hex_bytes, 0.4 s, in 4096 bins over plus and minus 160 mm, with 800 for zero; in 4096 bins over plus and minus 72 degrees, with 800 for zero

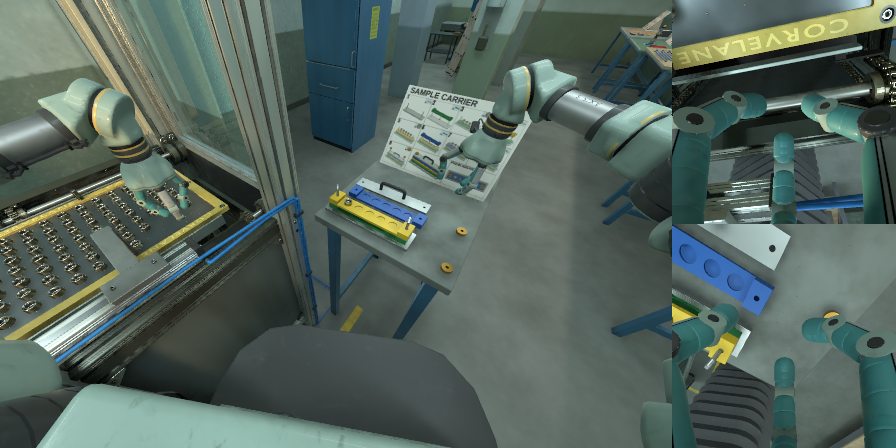R 331 372 494, -12 99 8, 79 14 -60, 48, tips 0 -47 147, 21 12 146, -21 13 146. L -401 389 406, 1 100 -1, 30 1 95, 33, tips 0 24 147, 21 -12 147, -21 -12 147. Base. Head 8 47. Camera 532, 0 73 68, 100 0 0

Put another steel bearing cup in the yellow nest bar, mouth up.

7FD7FC7FF7FD802800A97800800800800800800800800800D2E7F3A088007FF728C50800800800800800800800800800800800800800800
